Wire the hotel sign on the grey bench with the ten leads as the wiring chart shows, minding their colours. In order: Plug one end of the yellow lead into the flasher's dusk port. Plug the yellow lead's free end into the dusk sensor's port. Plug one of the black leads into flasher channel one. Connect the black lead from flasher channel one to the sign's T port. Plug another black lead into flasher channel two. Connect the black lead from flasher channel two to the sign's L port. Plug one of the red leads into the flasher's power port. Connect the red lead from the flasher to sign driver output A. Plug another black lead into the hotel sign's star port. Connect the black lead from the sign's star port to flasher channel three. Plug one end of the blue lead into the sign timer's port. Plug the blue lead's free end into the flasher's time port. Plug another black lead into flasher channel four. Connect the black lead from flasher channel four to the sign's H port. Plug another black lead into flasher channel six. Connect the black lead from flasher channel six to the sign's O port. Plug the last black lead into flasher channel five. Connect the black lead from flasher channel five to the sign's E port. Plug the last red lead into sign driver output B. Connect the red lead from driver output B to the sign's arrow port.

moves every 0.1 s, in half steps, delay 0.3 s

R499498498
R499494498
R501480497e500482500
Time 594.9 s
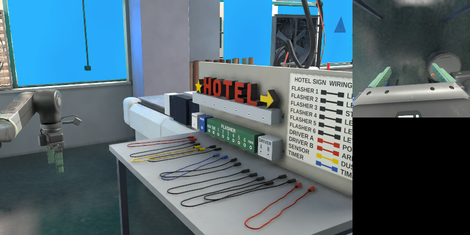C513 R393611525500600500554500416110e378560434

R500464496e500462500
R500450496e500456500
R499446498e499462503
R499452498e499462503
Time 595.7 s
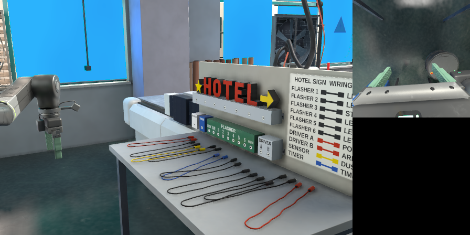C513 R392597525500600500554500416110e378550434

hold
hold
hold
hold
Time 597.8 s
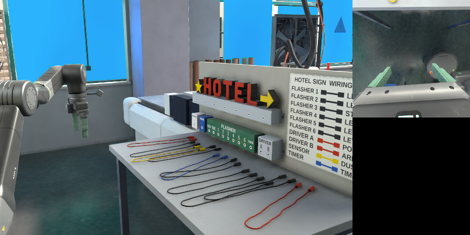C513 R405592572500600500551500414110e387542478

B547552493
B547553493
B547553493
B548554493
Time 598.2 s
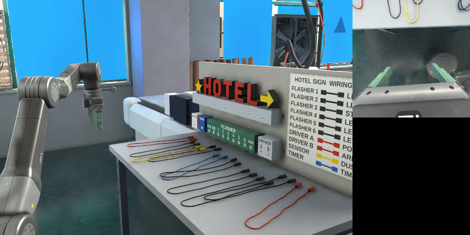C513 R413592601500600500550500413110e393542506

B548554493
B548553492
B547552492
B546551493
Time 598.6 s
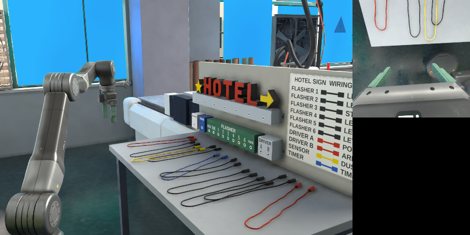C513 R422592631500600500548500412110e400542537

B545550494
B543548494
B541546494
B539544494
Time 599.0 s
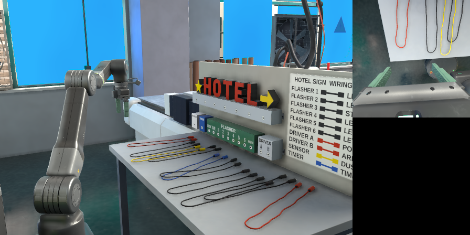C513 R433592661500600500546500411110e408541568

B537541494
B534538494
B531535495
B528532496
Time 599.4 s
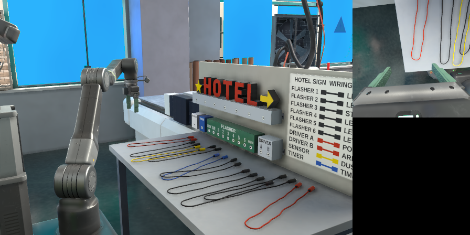C513 R442592687500600500544500410110e416541595

B525528496
B522524497
B519521497
B515517498
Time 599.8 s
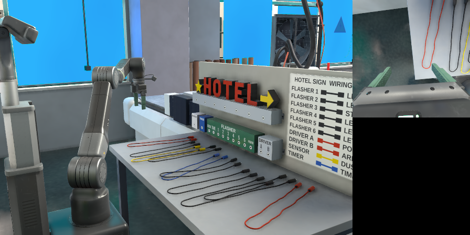C513 R449592706500600500543500410110e422541615

B511512498
B507508499
hold
hold
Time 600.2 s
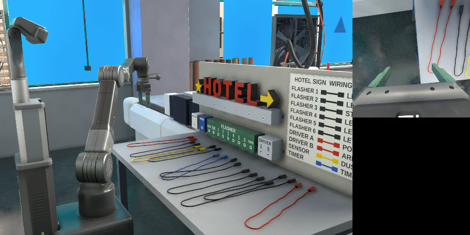C513 R453592717500600500542500409110e426541627

hold
hold
hold
R504500489501500497500
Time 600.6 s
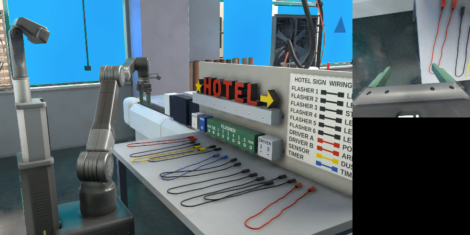C513 R454592718500600500542500409110e427541630

R511500477504500494460
R522500463507500488460
R533502448509498482460
R541504433509498478500
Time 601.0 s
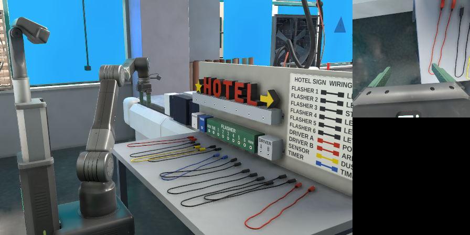C513 R455592717501600500542500409110e427541629

R547504423512498474460
R550506420513498471460
R551506417513500471460
R552508419513500471466
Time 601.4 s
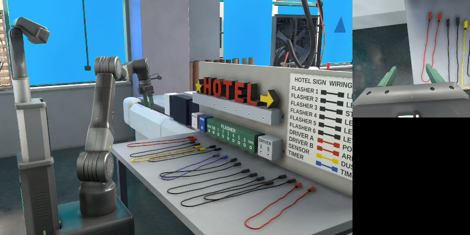C513 R461593707513599506542500409078e426531615

R553508418514498473500
R551506417514498473500
R550506420512500474500
R543506430511500477500
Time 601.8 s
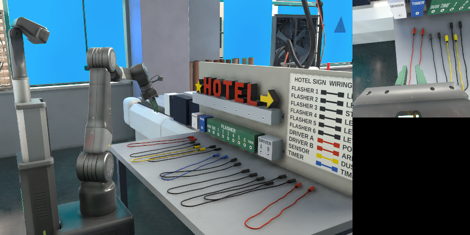C513 R474595687536592518544500410021e424521595

R534506443508498480500
R524504462506498486500
R514502478505500491500
R507500488
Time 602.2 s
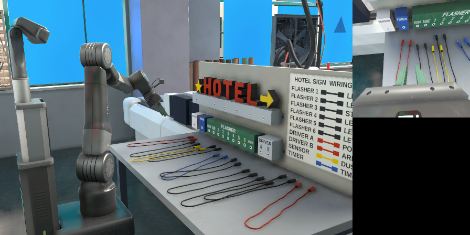C513 R485597671552582526545500411021e422517578

R504498494
hold
R502500499
hold
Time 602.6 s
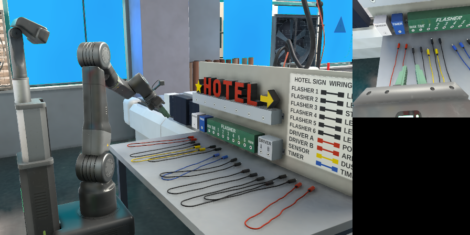C513 R487597667556578529545500411021e422516573

hold
hold
hold
R499498498
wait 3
R506506495
R515512490
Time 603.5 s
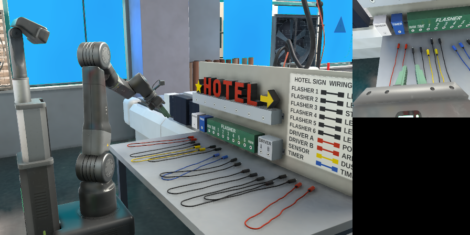C513 R488597667556578528545500411021e422516573

R528524484498500501500
R539534479499500503500
R550546475499500503500
R559554471497500504500
R563556469497500504500
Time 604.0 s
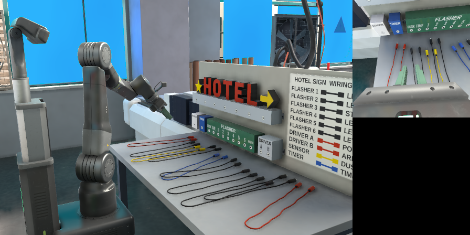C513 R491600665556578528545500411021e423516574

R563556469499500503500
R560556473499500503500
R557554479499500503500
R547546488499500503500
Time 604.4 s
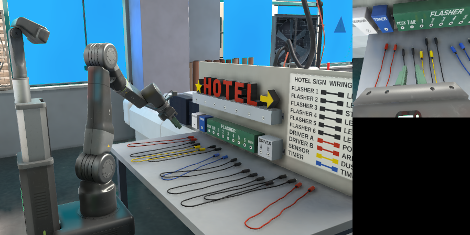C513 R502610660554580527545500411021e428518579

R538538495
R522524500
R512514501
R504506500500502500500
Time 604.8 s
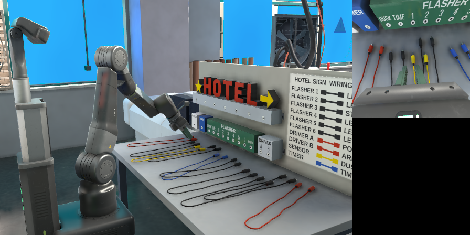C513 R516624655551582526545500411021e436520587

hold
R500498500
hold
hold
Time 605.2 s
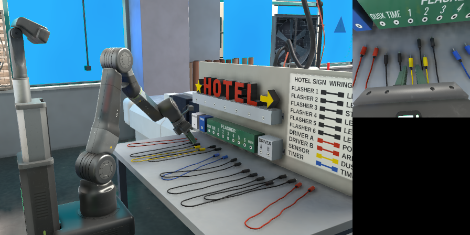C513 R520628655551582526545500411021e440522590

hold
R505508502
R512520505
R517528507500498500500
R517530507
R514524506
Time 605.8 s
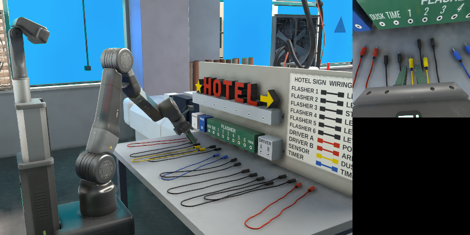C513 R520629656551582526545500411021e440522591

R509516505
R504506500
hold
hold
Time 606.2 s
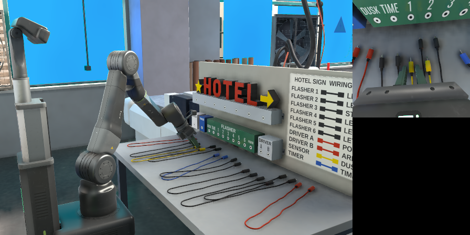C513 R524635658551582526545500411021e445525596

R499498498500500500479
hold
hold
hold
hold
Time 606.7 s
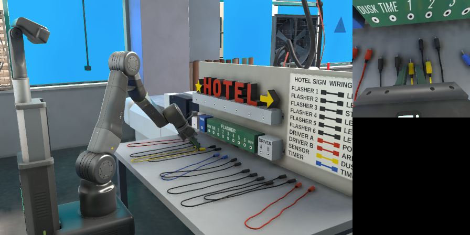C513 R525636658551582526545500411021e446526597

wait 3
R496490497
R495480498
R495468503
R495458509
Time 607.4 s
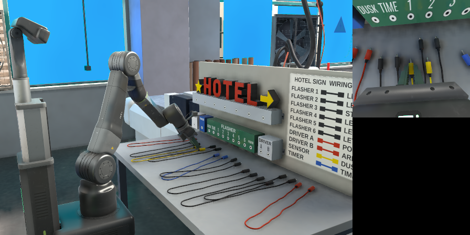C513 R525636658551582526545500411013e446526597

R497454526
R501456544
R508466561500502500500
R513476572
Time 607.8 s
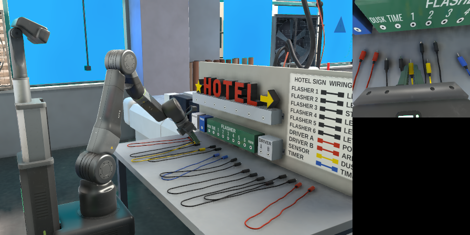C513 R524628660551582526545500411013e443524594

R520488573
R526496561
R527500545
R525502528
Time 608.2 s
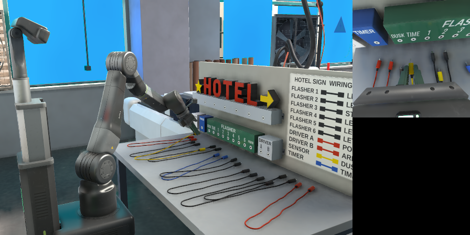C513 R526622674551582525545500410013e443526599

R519502515
R512500505
R506500499
hold
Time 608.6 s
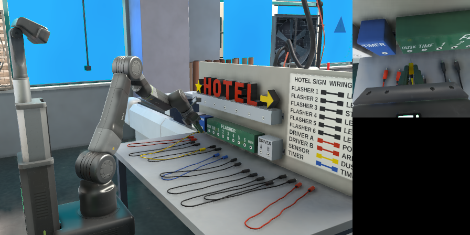C513 R532623683551582525545500411013e447531607

hold
R499498498
hold
hold
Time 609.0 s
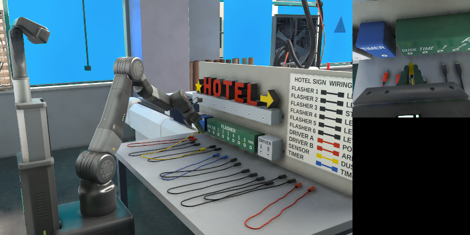C513 R533623684551582526545500411013e449532609

hold
hold
hold
R498496496
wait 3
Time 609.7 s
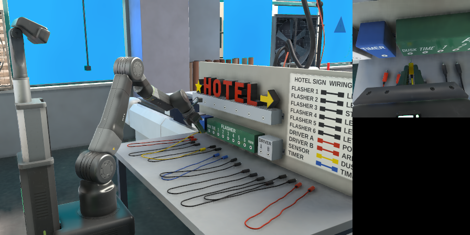C513 R533623684551582526545500411013e449532609

R504498500
R511498504
R516500505
R520500508
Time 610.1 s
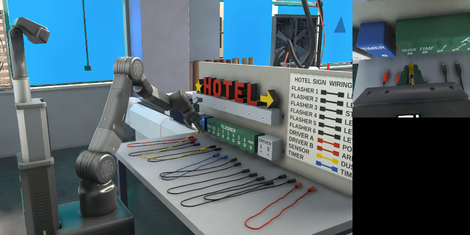C513 R533623684551582526545500411013e449532609

R521496510501500497500
R520498508
R522498509
R525496510503500496500
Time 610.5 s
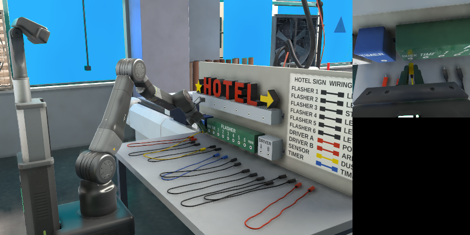C513 R537623686551582526545500411013e451534610

R526496512
R522498509
R523498511
hold
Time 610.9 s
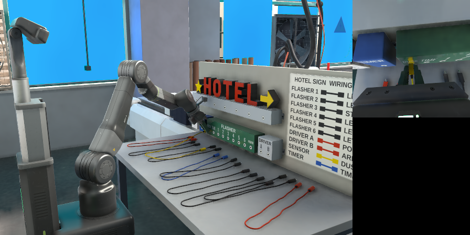C513 R540623687551582525545500411013e453536613

hold
hold
R510498502503500496500
R498498496504500498510
R497498495502500499509
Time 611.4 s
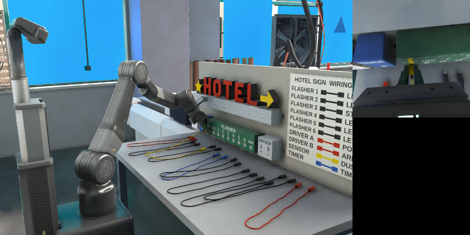C513 R540623688551582525545499410013e453536613

hold
hold
R498498496
hold
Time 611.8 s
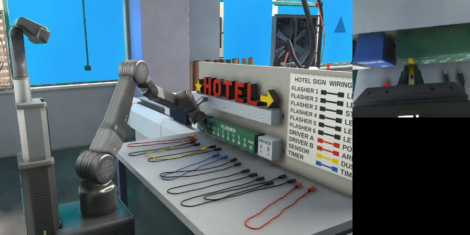C513 R540623688551582526545500411013e453535612

hold
hold
hold
R493492495
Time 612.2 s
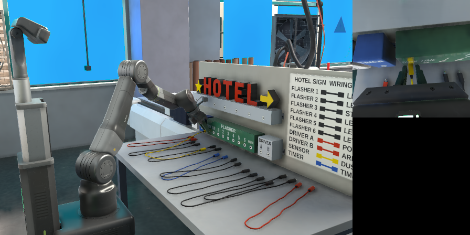C513 R540623687551582525545500410022e453535612

R484484490
R471474481
R461468470
R459468453500496500500
R464474435500494500500
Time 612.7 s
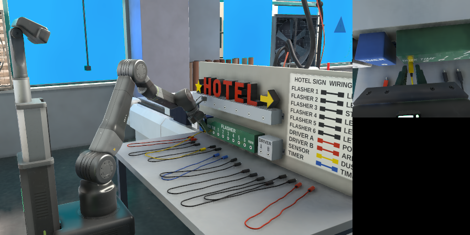C513 R538622686551582525545500410022e451534611

R474488419500492500500
R480504410500488500500
R481516402500488500500
R483522401500488500500
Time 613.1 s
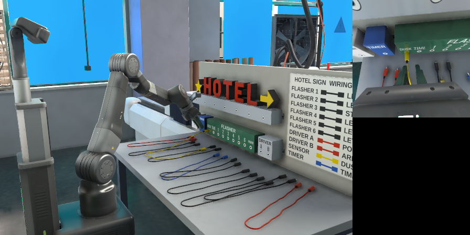C513 R530615677551582527547500412022e444527600

R486528409500488500500
R492534424500490500500
R498534445498494501500
R501528466498496501500
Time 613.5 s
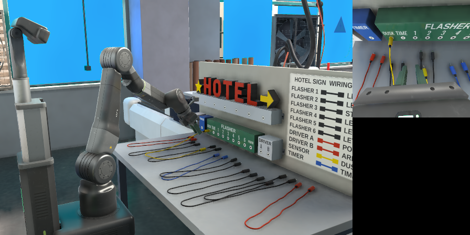C513 R526618656548582532555500416022e439521587

R506522486
R507514496
R504508500500500500500
hold
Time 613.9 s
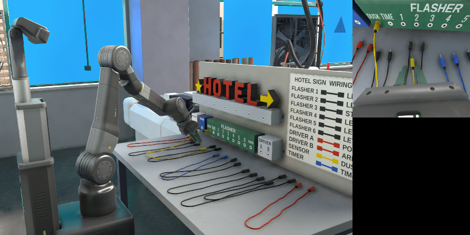C513 R525626644546582534560500420022e439520582

R500500500
hold
hold
hold
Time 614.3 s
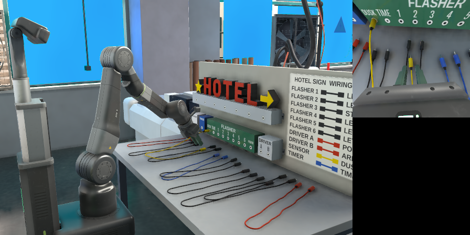C513 R526628643546582534560500420022e441520584

R496510497500500500496
R496520495
R496530497500498500500
R496534497
R501526502
R509512509
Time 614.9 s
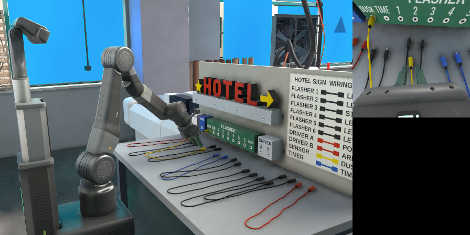C513 R526630643546582534560500420022e442521585

R515504513
R519502515
R518502514
R514502511
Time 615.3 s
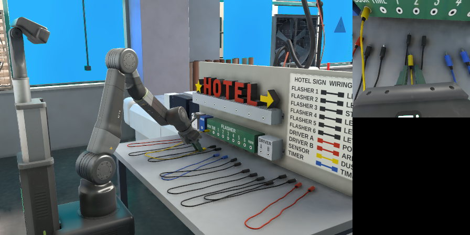C513 R527636644546582535561500420018e445523588

R509502505
hold
hold
hold
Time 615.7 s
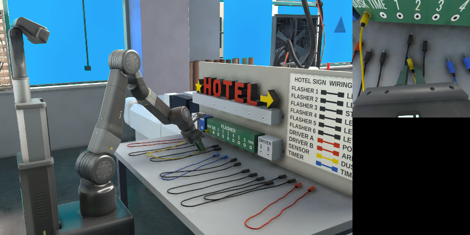C513 R530636647545582535561500420018e448524591

R502502499500500500482
hold
hold
hold
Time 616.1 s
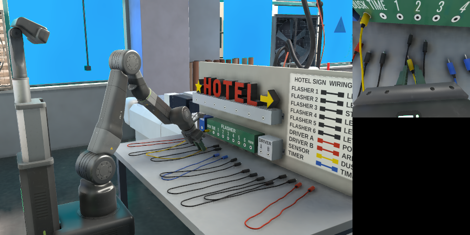C513 R530636647545582535561500421018e448524591

hold
hold
hold
hold
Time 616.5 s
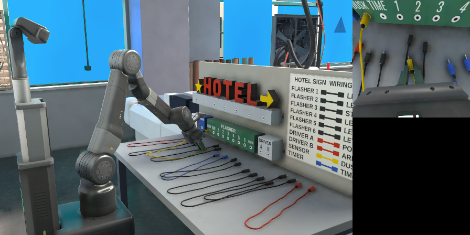C513 R530636647545582535561500421013e448524591

R498498496
R498494492
R497494486
R497498484
R497500488
R498502492500500500510
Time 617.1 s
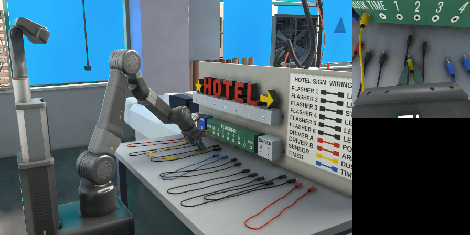C513 R530635647545582535561500421012e448524590

R497502495500500500509
hold
hold
R499500498
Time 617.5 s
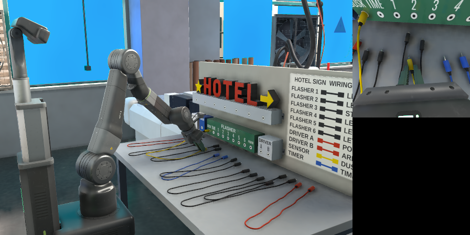C513 R530636644545582535561500421012e447523589

hold
hold
hold
hold
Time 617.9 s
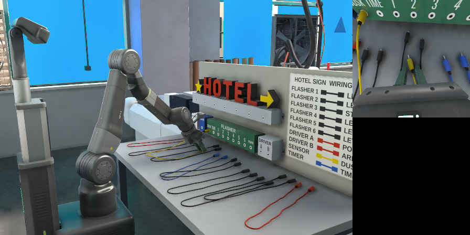C513 R530636644545582535561500421021e447523589

hold
hold
R502498499500496500500
R504498503500490500500
